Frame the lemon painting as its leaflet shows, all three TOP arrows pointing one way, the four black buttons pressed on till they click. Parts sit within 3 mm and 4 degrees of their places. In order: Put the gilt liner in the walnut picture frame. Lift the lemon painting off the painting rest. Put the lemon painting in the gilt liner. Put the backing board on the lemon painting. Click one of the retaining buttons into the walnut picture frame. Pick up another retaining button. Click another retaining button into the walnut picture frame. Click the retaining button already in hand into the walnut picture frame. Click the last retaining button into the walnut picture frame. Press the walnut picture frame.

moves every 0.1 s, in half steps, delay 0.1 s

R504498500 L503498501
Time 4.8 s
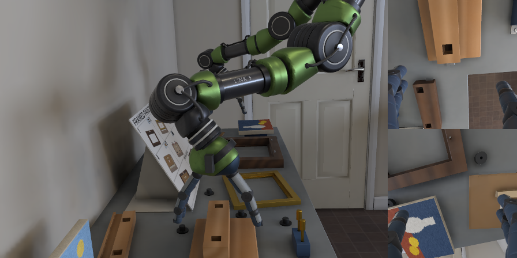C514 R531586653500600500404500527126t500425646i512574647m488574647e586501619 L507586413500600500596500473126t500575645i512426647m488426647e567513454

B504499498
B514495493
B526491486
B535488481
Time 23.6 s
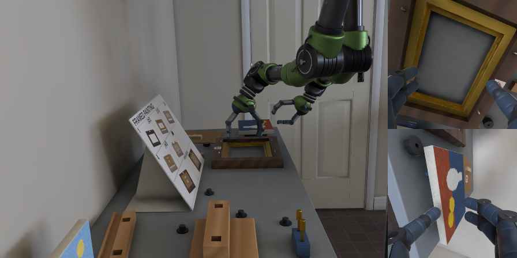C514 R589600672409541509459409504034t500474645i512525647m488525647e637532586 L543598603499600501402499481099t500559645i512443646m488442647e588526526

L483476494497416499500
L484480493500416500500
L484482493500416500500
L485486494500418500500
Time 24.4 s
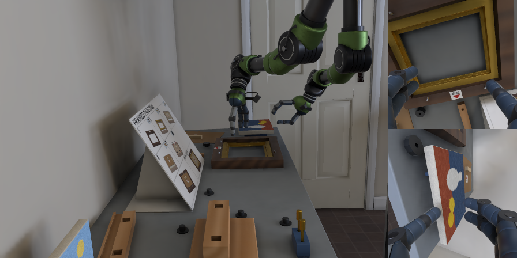C514 R589600672409541509459409504034t500474645i512525647m488525647e637532586 L537592602499600501461500408099t500559645i512442646m488442647e579517541

L487498489539430504500
L487498489539420504500
L486500492535410501500
L485500494528402496500
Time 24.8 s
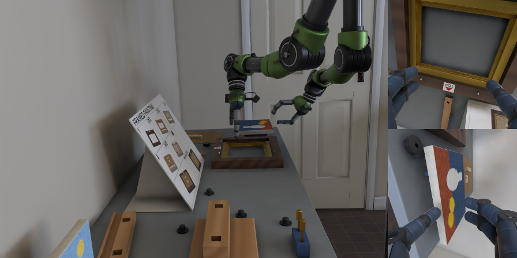C514 R589600672409541509459409504034t500474645i512525647m488525647e637532586 L534592601493598520501520402100t500559645i512442646m488442647e579522532

L484498495519398489500
L485498494509396484500
L484498495500396479500
L484498495490400474500
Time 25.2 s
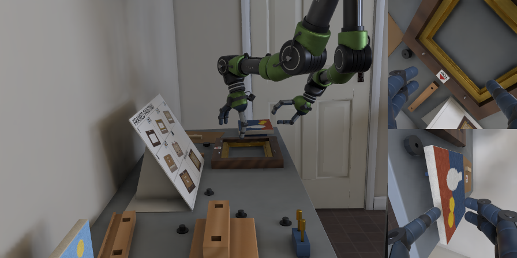C514 R589600672409541509459409504034t500474645i512525647m488525647e637532586 L531592601483595525556531423100t500559645i512442646m488442647e577524528

L482498496481406469500
L480498497476420465500
L480498497475434463500
L482498496484436472500
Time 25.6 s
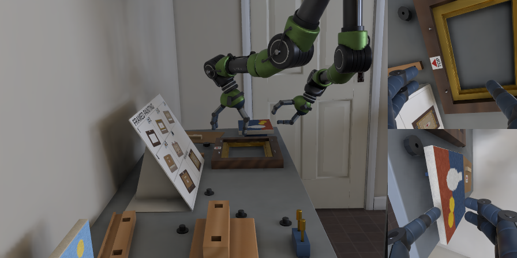C514 R589600672409541509459409504034t500474645i512525647m488525647e637532586 L529592600489599508593513464100t500559645i512442646m488442647e569518534

L483498494494430485500
L486498492500422496500
L486498492500418500500
L486496492501416502500
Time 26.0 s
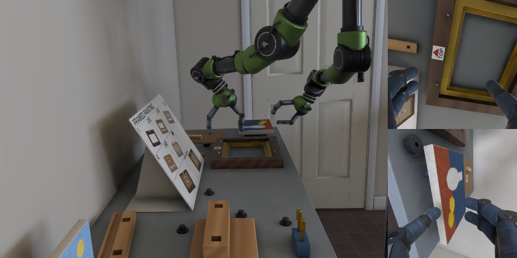C514 R589600672409541508459409504034t500474645i512525647m488525647e637532586 L525592600501600499600499504100t500559645i512442646m488442647e562514536

L485498494501416502500
L485496494503416501500
L484494495503418501500
L485494494501424502500
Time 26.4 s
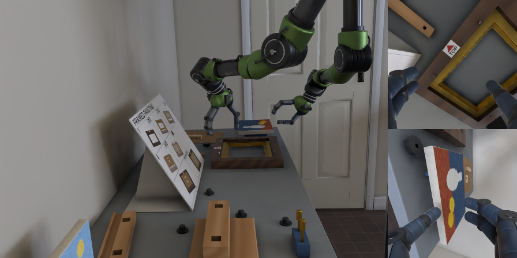C514 R589600672409541509459409504034t500474645i512525647m488525647e637532586 L523592599500600499586500552100t500559645i512442646m488442647e566519529

L488494495501432502500
L493494495500448500500
L495496496502462499500
L496496497
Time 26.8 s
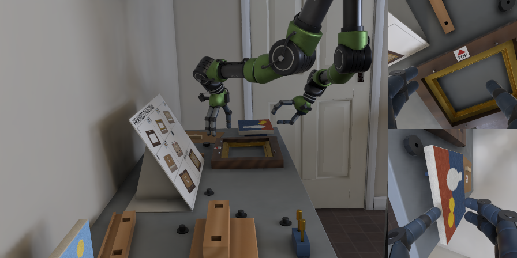C514 R589600672409541509459409504034t500474645i512525647m488525647e637532586 L520591599500600500557500582100t500559645i512442646m488442647e570523523

L499500498501490502500
hold
hold
hold
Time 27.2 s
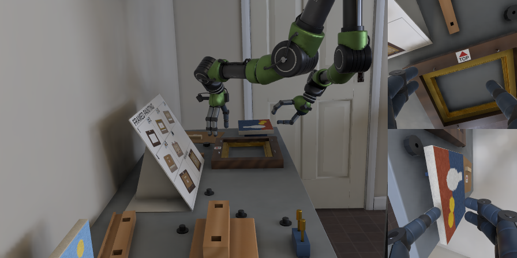C514 R589600672409541509459409504034t500474645i512525647m488525647e637532586 L520591599500600500549500587100t500559645i512442646m488442647e571524522

hold
L501498497
L500498496
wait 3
R497510499
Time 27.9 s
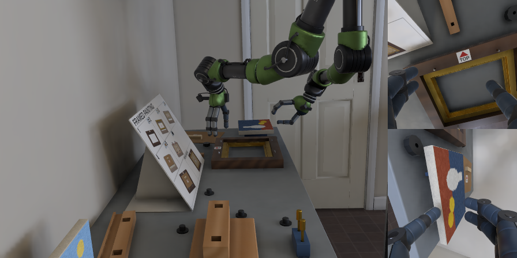C514 R589600672409541509459409504034t500474645i512525647m488525647e637532586 L520591599500600500549500587100t500559645i512442646m488442647e571524522

R493522499
R488536502
R486542503 L501498497
R481540503
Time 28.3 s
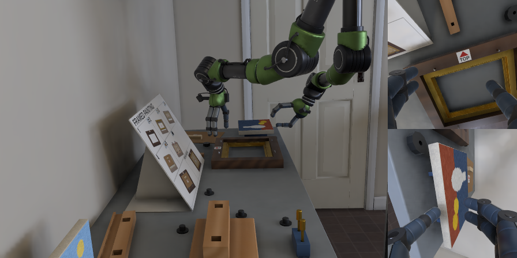C514 R588604672409541508459409504034t500474645i512525647m488525647e637532588 L520591599500600500549500587100t500559645i512442646m488442647e571524522

R479532503
R476520502500502500500
R476510502
R475504500
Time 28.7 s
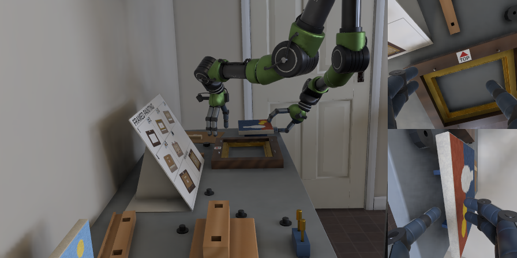C514 R584610673409541509459409504034t500474645i512525647m488525647e637533591 L520591599500600500549500587100t500559645i512442646m488442647e571524522

R477502499t500504500i500495500m500495500
R481500499t500512500i500487500m500487500
R487500498t500512500i500487500
Rt500503499i500497499m500497499
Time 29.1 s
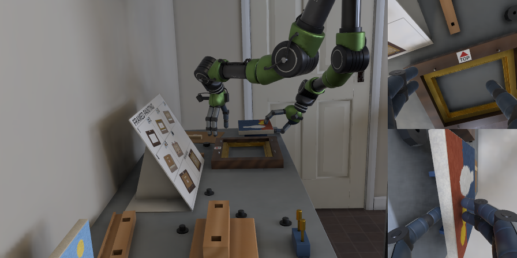C514 R580610673409541509459409504021t500481646i512518647m488518647e637533593 L520591598500600500549500587100t500559645i512442646m488442647e571524522

Rt500512495i500490496m500490496
Rt500521489i500481491m500481491
Rt500528484i500476488m500476488
Rt500526485i500476489m500476489
